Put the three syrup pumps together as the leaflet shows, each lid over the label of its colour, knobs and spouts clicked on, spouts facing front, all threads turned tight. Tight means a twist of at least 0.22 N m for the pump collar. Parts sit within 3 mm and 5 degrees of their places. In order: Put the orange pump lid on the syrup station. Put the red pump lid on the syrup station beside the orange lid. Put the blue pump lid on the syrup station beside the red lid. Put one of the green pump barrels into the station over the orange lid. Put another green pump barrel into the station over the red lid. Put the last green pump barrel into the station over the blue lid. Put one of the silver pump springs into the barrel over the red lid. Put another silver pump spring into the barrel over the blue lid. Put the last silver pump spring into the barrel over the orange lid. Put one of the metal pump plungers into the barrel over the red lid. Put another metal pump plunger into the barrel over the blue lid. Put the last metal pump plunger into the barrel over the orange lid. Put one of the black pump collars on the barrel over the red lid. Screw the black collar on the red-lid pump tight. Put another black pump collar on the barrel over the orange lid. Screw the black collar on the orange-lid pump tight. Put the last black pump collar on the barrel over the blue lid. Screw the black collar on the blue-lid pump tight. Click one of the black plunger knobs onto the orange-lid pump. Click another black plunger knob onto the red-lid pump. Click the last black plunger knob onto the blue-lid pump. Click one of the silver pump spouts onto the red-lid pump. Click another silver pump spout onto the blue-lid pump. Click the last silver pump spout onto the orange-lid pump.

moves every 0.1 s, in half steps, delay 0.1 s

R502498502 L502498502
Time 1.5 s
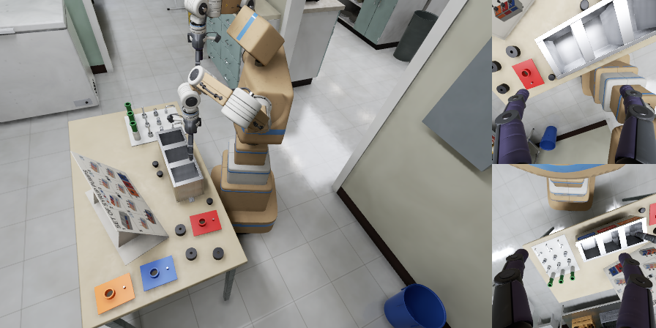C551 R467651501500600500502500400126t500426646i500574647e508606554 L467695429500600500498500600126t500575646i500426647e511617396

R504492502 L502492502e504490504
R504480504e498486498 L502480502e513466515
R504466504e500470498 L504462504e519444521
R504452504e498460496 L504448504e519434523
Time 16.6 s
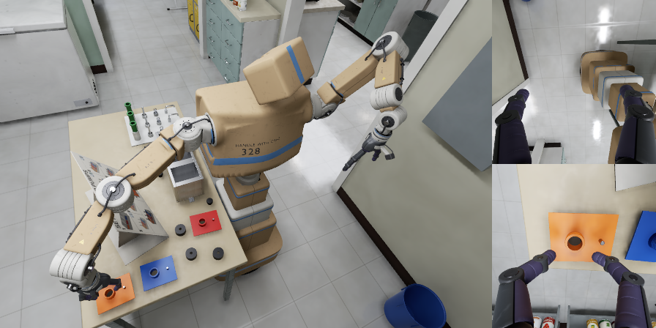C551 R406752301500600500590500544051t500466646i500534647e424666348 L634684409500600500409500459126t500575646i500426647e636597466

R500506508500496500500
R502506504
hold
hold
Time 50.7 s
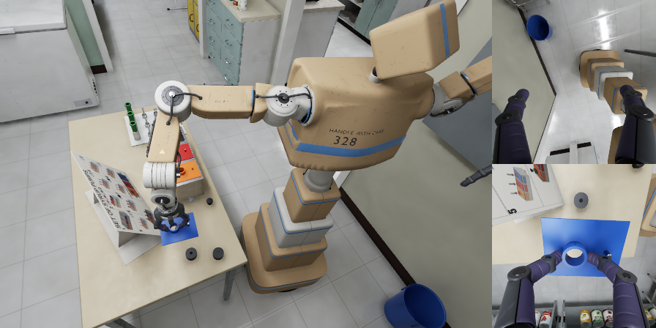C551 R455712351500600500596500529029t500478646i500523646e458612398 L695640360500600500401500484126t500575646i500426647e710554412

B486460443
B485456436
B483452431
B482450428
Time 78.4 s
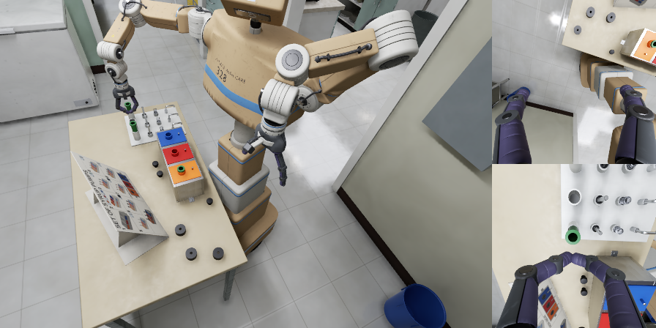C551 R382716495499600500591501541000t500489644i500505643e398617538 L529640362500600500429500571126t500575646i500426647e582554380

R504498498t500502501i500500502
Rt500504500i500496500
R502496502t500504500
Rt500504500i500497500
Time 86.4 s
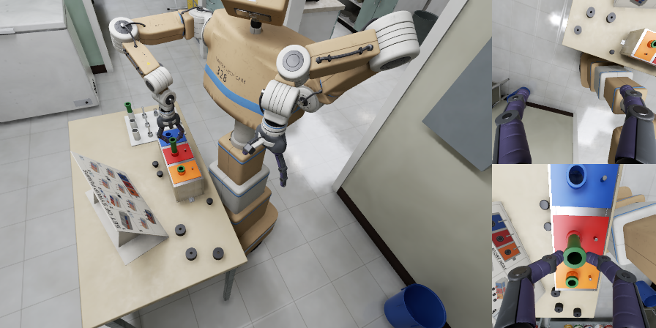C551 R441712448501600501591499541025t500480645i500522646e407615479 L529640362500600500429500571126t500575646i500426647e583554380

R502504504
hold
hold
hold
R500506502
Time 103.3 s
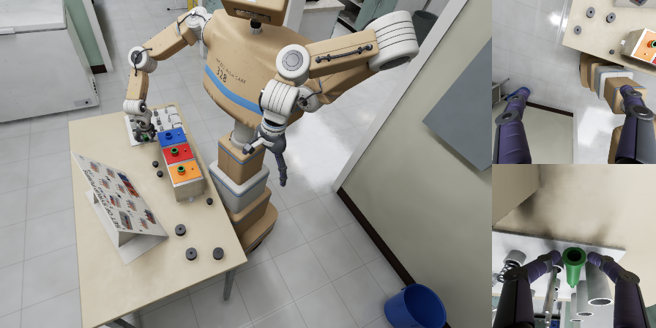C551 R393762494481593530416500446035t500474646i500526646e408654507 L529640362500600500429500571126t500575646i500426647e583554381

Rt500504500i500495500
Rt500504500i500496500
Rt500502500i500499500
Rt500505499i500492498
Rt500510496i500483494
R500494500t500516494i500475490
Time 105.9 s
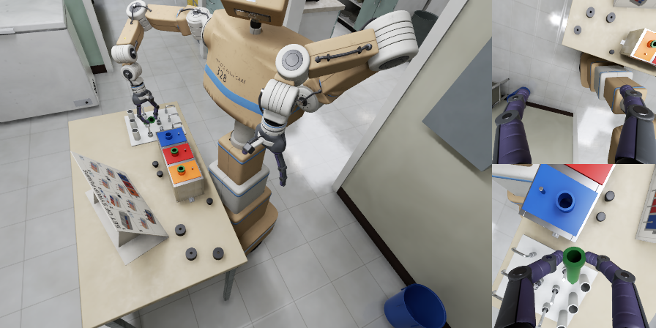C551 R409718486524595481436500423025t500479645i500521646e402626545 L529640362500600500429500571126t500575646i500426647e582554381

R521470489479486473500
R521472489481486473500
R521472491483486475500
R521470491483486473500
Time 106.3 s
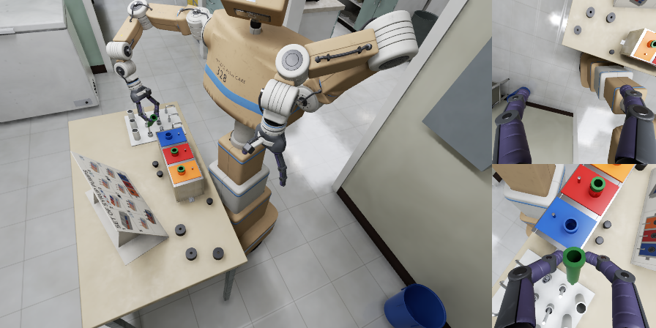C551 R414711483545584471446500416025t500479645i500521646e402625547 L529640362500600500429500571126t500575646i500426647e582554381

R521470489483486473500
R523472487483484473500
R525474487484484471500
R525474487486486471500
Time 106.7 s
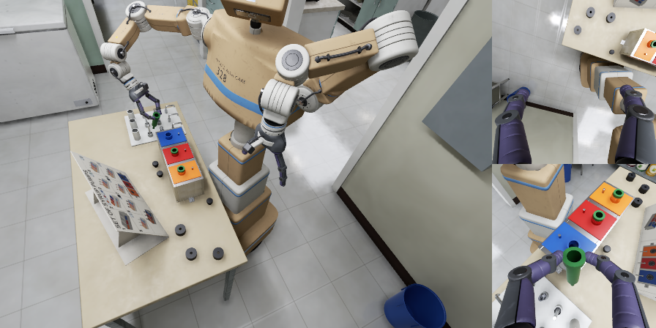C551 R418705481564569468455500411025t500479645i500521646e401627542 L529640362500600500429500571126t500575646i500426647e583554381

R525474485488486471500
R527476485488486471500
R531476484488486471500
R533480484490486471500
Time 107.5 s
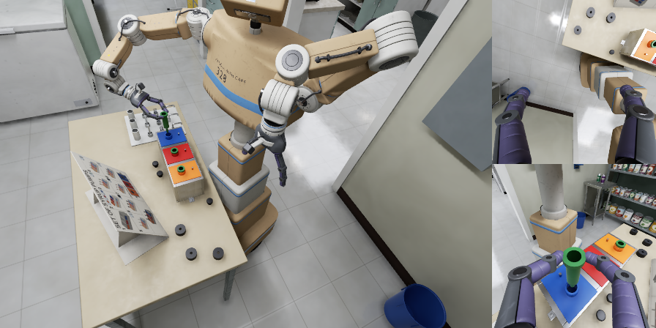C551 R428699475588539472470500405025t500479645i500521646e398632525 L529640362500600500429500571126t500575646i500426647e583554381

R504498502
hold
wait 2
R506498500
R506498500498500500500
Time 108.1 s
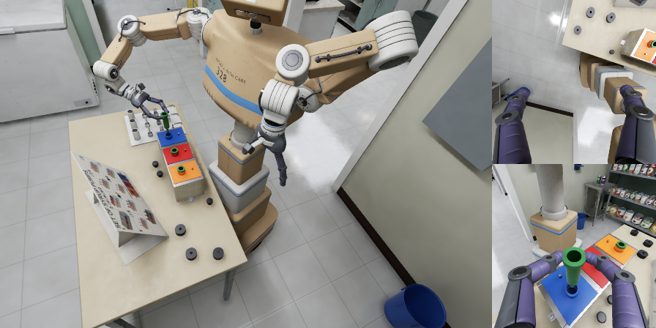C551 R428699475588539473470500405025t500479645i500521646e398632524 L529640362500600500429500571126t500575646i500426647e583554381

hold
R504496500
hold
hold
hold
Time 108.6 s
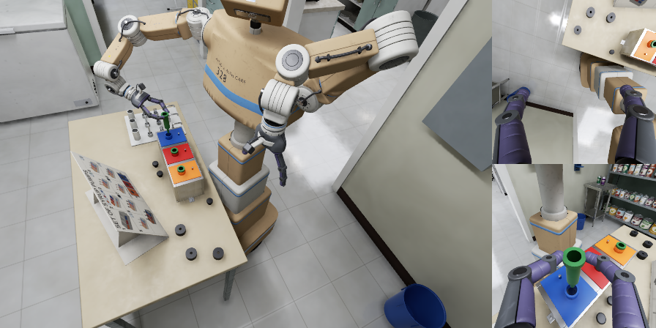C551 R429699475588539472470500405025t500479645i500521646e398632524 L529640362500600500429500571126t500575646i500426647e583554381

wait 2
R504510502502500502500
R502522502504500504500
R502532502
R502536502
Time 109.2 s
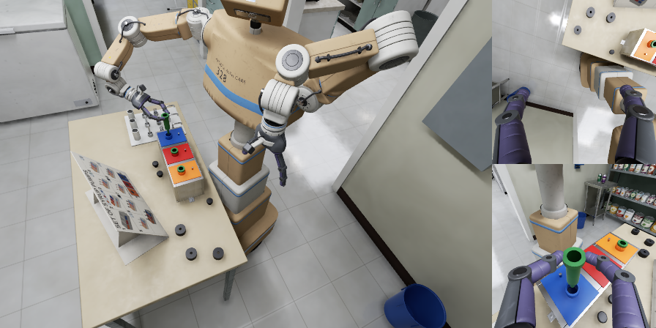C551 R428702475587541473470501405025t500479645i500521646e398634523 L529640362500600500429500571126t500575646i500426647e583554381

R504534500
R504530500
R504524502
R502518502
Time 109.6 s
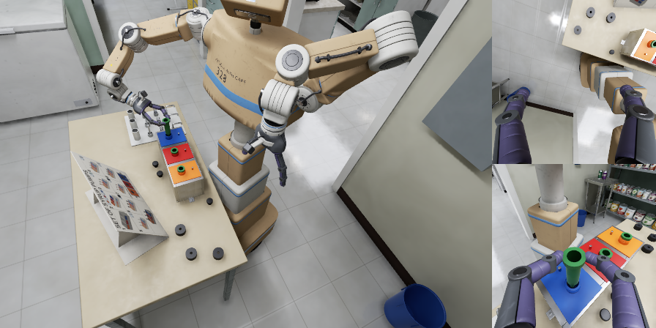C551 R429709475587541473470501405025t500479645i500521646e399637519 L529640362500600500429500571126t500575646i500426647e583554381

R502512500
R504508500
R502504500
R502504502
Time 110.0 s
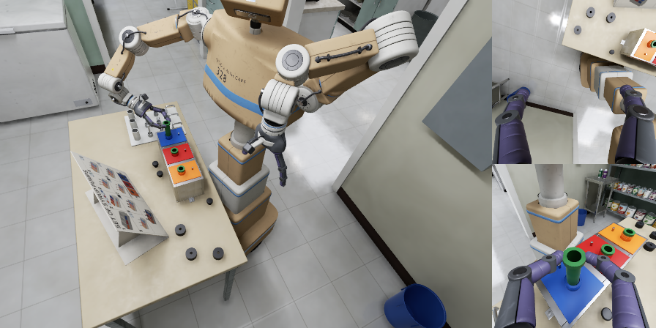C551 R429712475587541473470501405025t500479645i500521646e400639516 L529640362500600500429500571126t500575646i500426647e583554381

hold
hold
R504498502
R504494502
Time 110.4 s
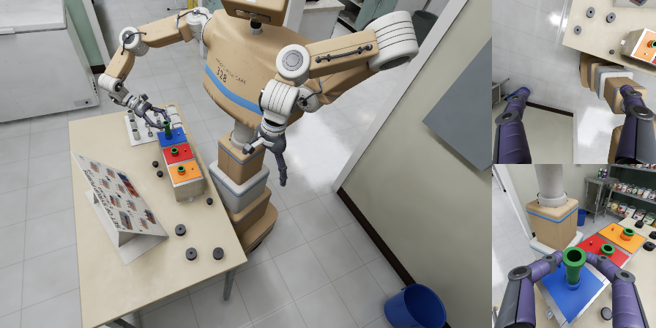C551 R428713475587541473470501405025t500479645i500521646e400639516 L529640362500600500429500571126t500575646i500426647e583554381

R504492502
R504490502
R504490500
hold
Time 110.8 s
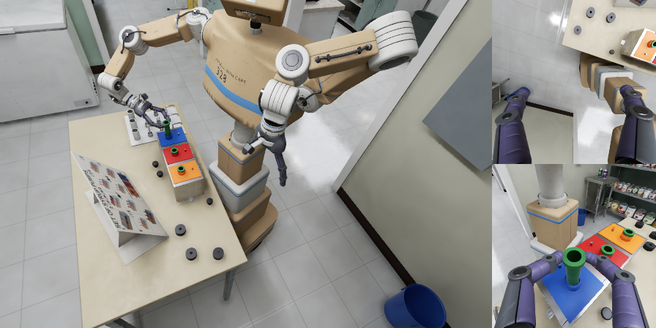C551 R429711475587541473470501405025t500479645i500521646e399639518 L529640362500600500429500571126t500575646i500426647e583554381

hold
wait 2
R502498502
R502502502
R504502500
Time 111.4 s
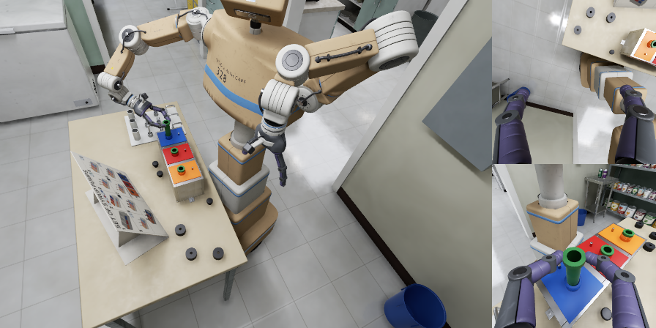C551 R428711475587541473470501405025t500479645i500521646e399639517 L529640362500600500429500571126t500575646i500426647e583554381

R504502500
R502502500
R502504502
R504504502
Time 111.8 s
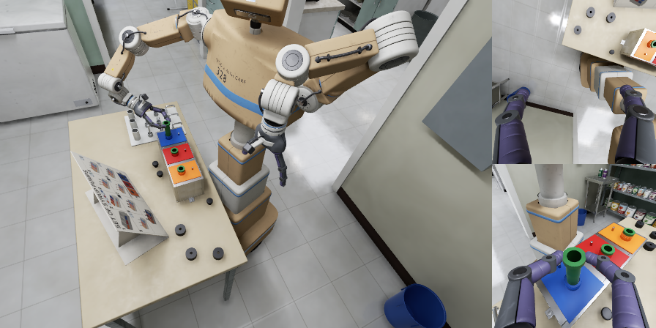C551 R428712475587541473470501405025t500479645i500521646e400639516 L529640362500600500429500571126t500575646i500426647e583554381

hold
hold
hold
R502504500
R502512500
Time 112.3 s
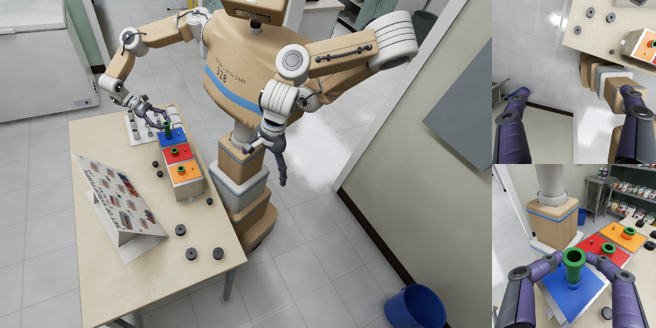C551 R429713475587541473470501405025t500479645i500521646e400640515 L529640362500600500429500571126t500575646i500426647e583554381

R504526500e505512480
R504536500e509520474
R502540502
R502542502
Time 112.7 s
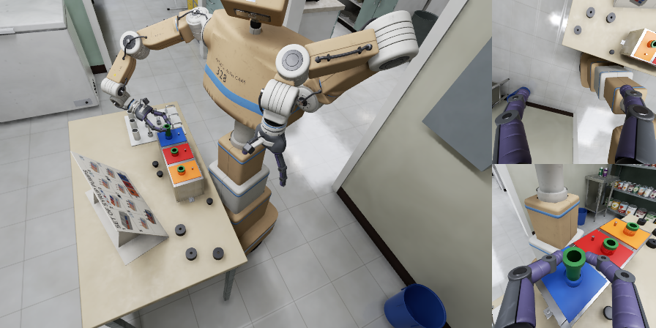C551 R429719475587541473470501405025t500479645i500521646e401642512 L529640362500600500429500571126t500575646i500426647e583554381

R502538500
R502530500
R502520502
R504510502
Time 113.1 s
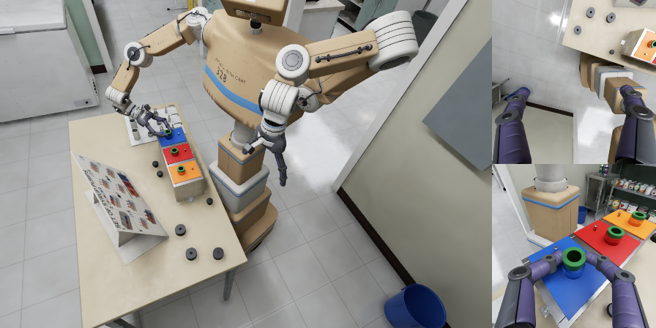C551 R429728475587541473470501405025t500479645i500521646e406650506 L529640362500600500429500571126t500575646i500426647e583554381

R502502500
R502500500
R502498502
hold
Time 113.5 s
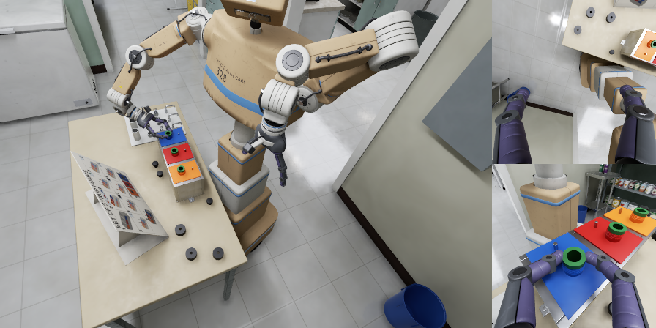C551 R429729475587541473470501405025t500479645i500521646e406651505 L529640362500600500429500571126t500575646i500426647e583554381

hold
hold
hold
R502496502
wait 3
Rt500510497i500485495
Rt500501500i500499500
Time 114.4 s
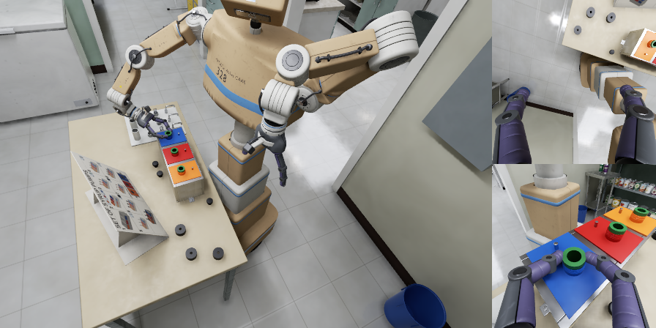C551 R428729475587541473470501405025t500479645i500521646e406650506 L529640362500600500429500571126t500575646i500426647e583554381

Rt500498500i500502500
Rt500496500i500504500
Rt500492500i500508500
Rt500491500i500508500
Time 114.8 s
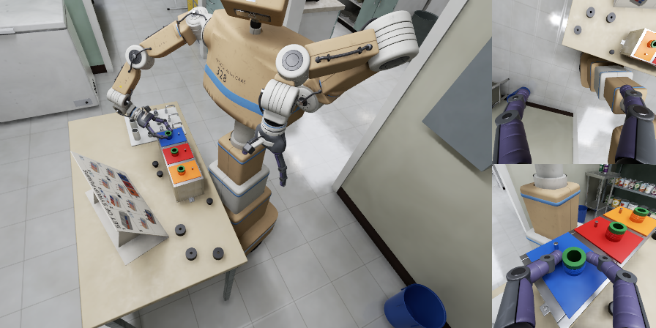C551 R428729475587541473470501405034t500474646i500525646e406650506 L529640362500600500429500571126t500575646i500426647e583554381

Rt500495500i500506500
Ri500502500
hold
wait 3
R500482506500500502500
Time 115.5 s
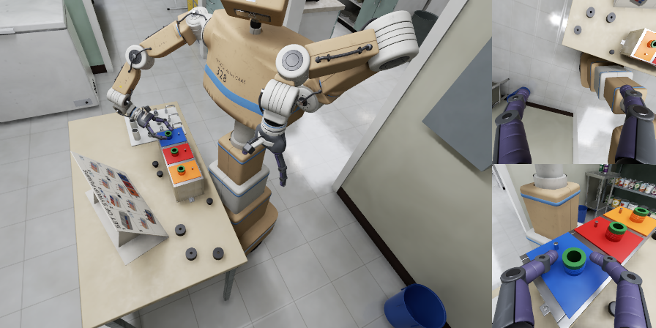C551 R428729475587541473470501405045t500469646i500530647e406650506 L529640362500600500429500571126t500575646i500426647e583554381

R497470514502498506500t500505500i500495500
R488460533503498512500
R479462553505496516500i500495500
R472480571507494522500
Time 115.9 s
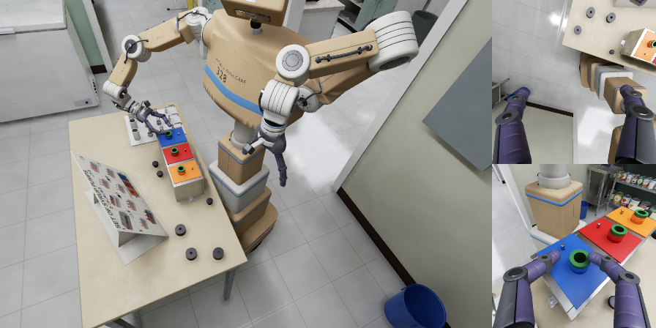C551 R426723480584547474471500404037t500473646i500527647e402645512 L529640362500600500429500571126t500575646i500426647e583554381

R470502576508492529500t500508498i500488497
R470512572508492531500t500503499i500495499
R472518567508492531500t500511497i500485495
R474520563508492531500t500498501i500504501
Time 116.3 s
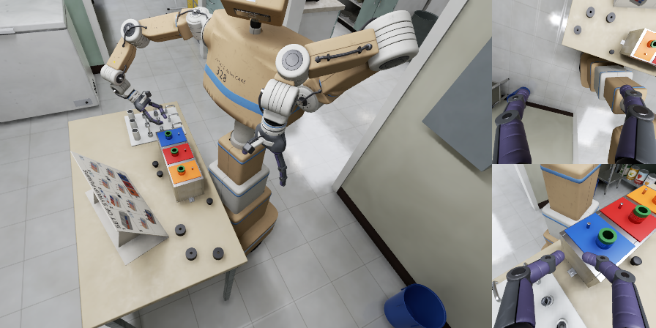C551 R418726497573566482476500403022t500479644i500518645e399635529 L529640362500600500429500571126t500575646i500426647e583554381

R475518561508492533500i500506502
R477518561508492533500t500494502i500509503
R477518561506492534500
R477518561506492534500
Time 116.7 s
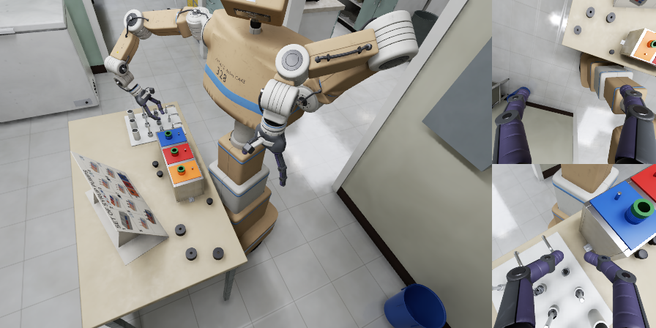C551 R412731510556582490482500402030t500476646i500523646e401630541 L529640362500600500429500571126t500575646i500426647e583554381

R477518559506492532500
R477518561506494532500
R477518561504494532500
R476520563504492534500
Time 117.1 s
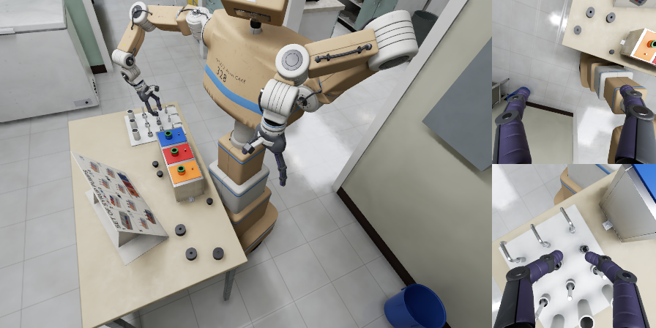C551 R406735521538592495486500401030t500476646i500523646e404628549 L529640362500600500429500571126t500575646i500426647e582554380

R474522567504492534500
R472524571504492532500
R470526576502494532500
R470530574502494530500
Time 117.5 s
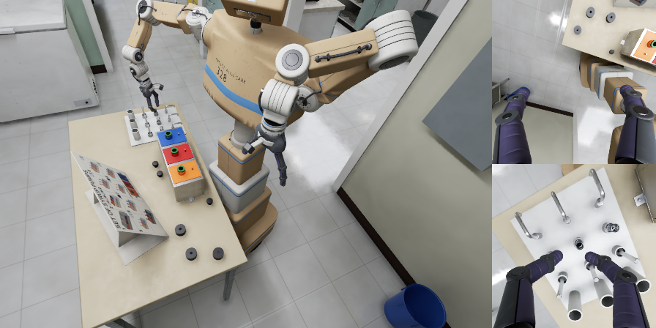C551 R399741537513599499492500400030t500476646i500523646e410625560 L529640362500600500429500571126t500575646i500426647e582554380

R474530569501494526500
R481528551501496516500
R490522528502498508500
R497512510500500504500
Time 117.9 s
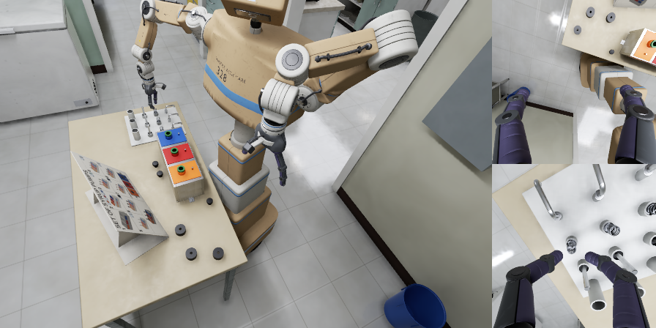C551 R393748548501600500495500400031t500476646i500523646e411626562 L529640362500600500429500571126t500575646i500426647e582554380

hold
hold
hold
hold
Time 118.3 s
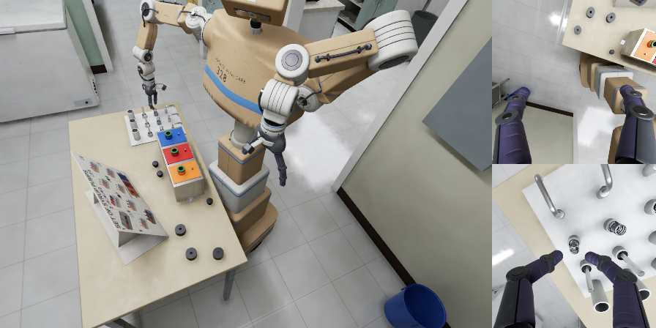C551 R393748548500600499495499400031t500476646i500523646e411626562 L529640362500600500429500571126t500575646i500426647e582554380

hold
hold
R502496498
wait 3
R502506500
R502516500
R504522500
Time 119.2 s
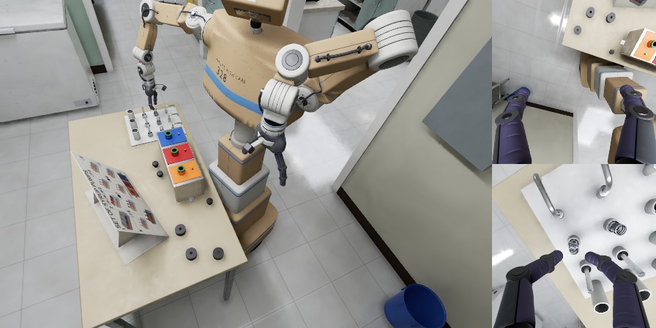C551 R393750548500600499495499400031t500476646i500523646e411628561 L529640362500600500429500571126t500575646i500426647e582554380

R504526500t500505500i500495500
R502524500
R502516500
R504506500t500505500i500495500
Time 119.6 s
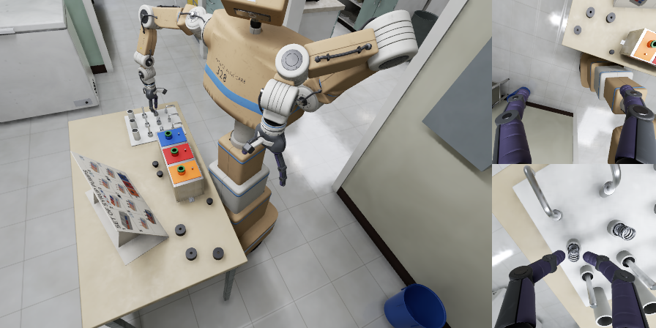C551 R393755548500600499495499400023t500480646i500520646e410631558 L529640362500600500429500571126t500575646i500426647e582554380

Rt500504500i500495500
Rt500504500
Rt500505500i500495500
Rt500502499i500497499
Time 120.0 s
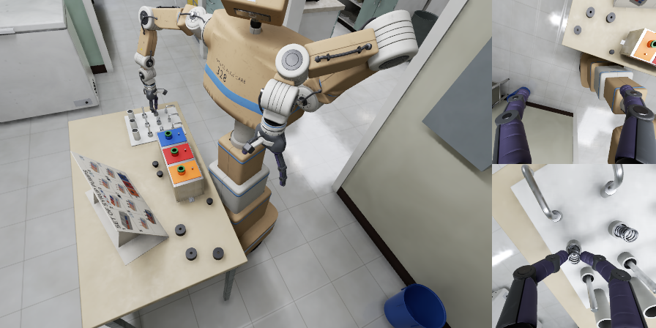C551 R393756548500600499495499400015t500484646i500516647e410632557 L529640362500600500429500571126t500575646i500426647e582554380

Rt500505498i500492497
Rt500507497i500488495
hold
R502494500t500508497i500488495
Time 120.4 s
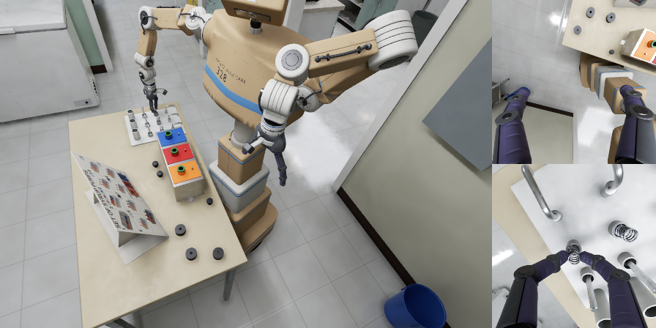C551 R393756548500600499495499400013t500485646i500515646e410632557 L529640362500600500429500571126t500575646i500426647e582554380

R502482498
R504466496t500508497
R509448486500498500500t500509497i500488496
R516436471500494500500
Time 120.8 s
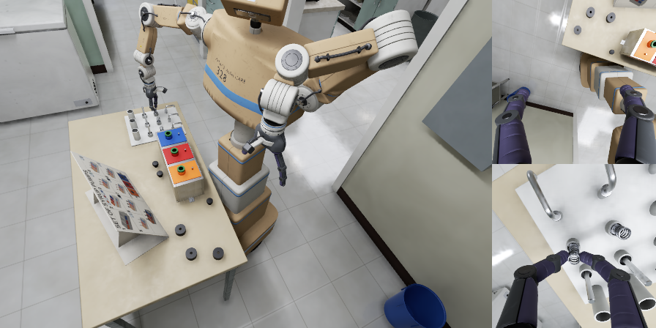C551 R394751548500600500495500400013t500485646i500514646e410630559 L529640362500600500429500571126t500575646i500426647e582554380

R527438447500488500500
R536444426500486500500
R543452414500484500500
R543454410500482500500
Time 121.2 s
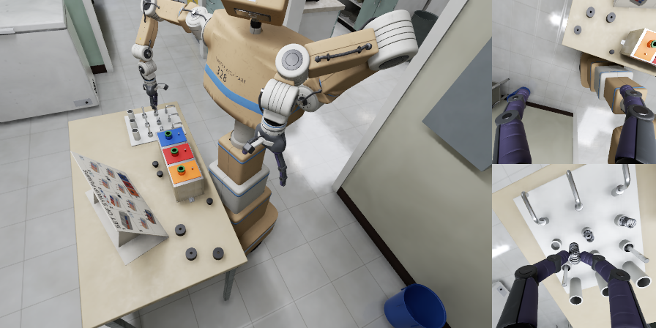C551 R400739536500600500504500400013t500486646i500515647e412623564 L529640362500600500429500571126t500575646i500426647e582554380

R543454410500478500500
R545454410500478500500e472506460
R545454410500476500500
R545454412500476498500
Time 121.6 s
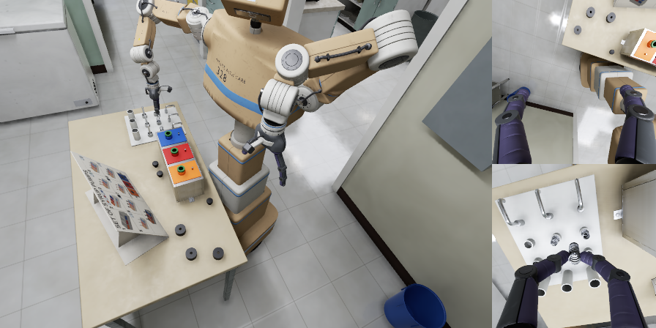C551 R409729515499600499521500402012t500486646i500515647e407624557 L529640362500600500429500571126t500575646i500426647e582554380

R547454410502476498500
R545454410502476500500
R543456410500474500500
R545456412500474498500e468494388
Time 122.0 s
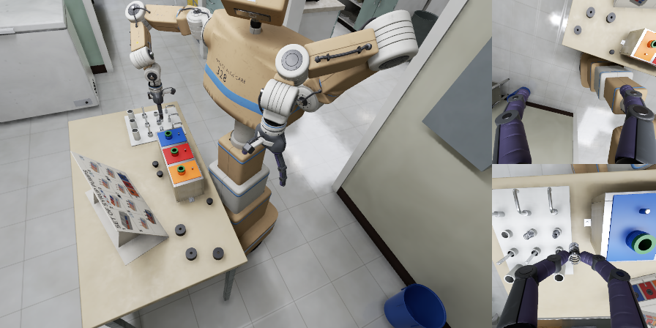C551 R419720496500600500539500408012t500486646i500515647e399626539 L529640362500600500429500571126t500575646i500426647e582554380

R547456410500476498500e473476372
R547460410500478500500e482458363
R547472408500478500500e498464362
R547482406502478500500e512470362
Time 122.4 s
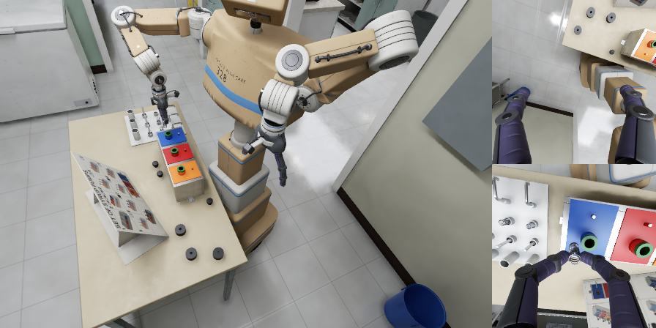C551 R427713479500600500552500415012t500486646i500515647e396622518 L529640362500600500429500571126t500575646i500426647e582554380

R547492404500480498500e525478373
R547496406500482500500e532490388
R545500412498486500500
R543504420498488498500
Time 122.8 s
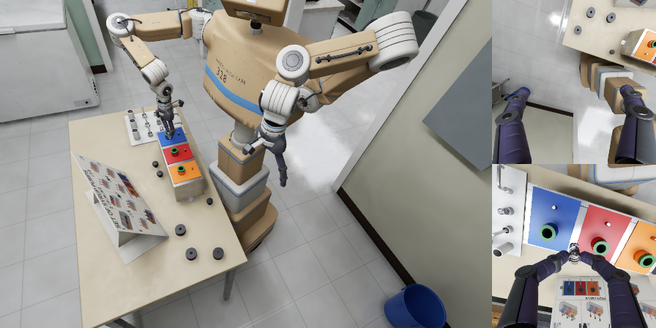C551 R437712457499600501564501423012t500486646i500515647e403617487 L529640362500600500429500571126t500575646i500426647e583554381

R531512442498492498500
R518512467498496500500
R507508488
R502502500
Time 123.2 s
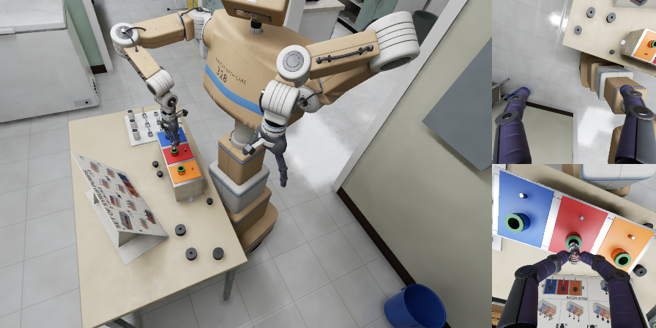C551 R442714448500600500567500426012t500486646i500515647e407620478 L529640362500600500429500571126t500575646i500426647e583554380

hold
hold
hold
hold
R500498506
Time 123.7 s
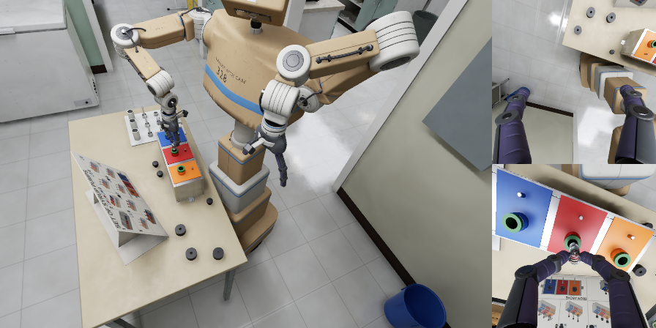C551 R442715448500600500567500426012t500486646i500515647e407620479 L529640362500600500429500571126t500575646i500426647e583554380

R498498506
hold
R500498504
hold
Rt500508497i500486495
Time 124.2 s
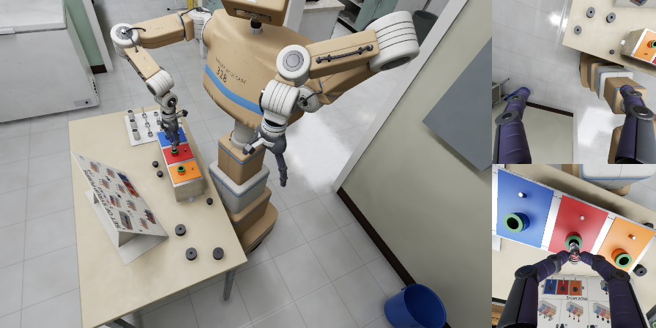C551 R442715448500600500567500426012t500486646i500515647e407620479 L529640362500600500429500571126t500575646i500426647e583554380

R500502502
R500512502
R500518502
R500516502
R500510502
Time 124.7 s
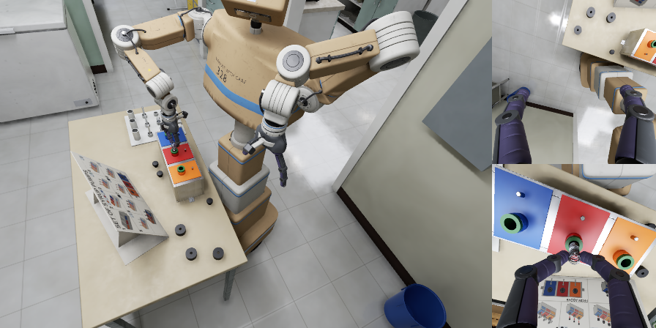C551 R442718448500600500567500426012t500486646i500515647e407622479 L529640362500600500429500571126t500575646i500426647e583554380

R500508502
R502506502
hold
hold
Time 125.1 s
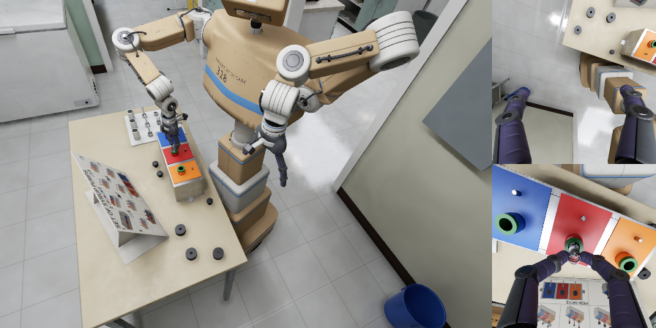C551 R442720448500600500567500426012t500486646i500515647e407624479 L529640362500600500429500571126t500575646i500426647e583554380

hold
R500508504
R500518504
R500522504
R500518504
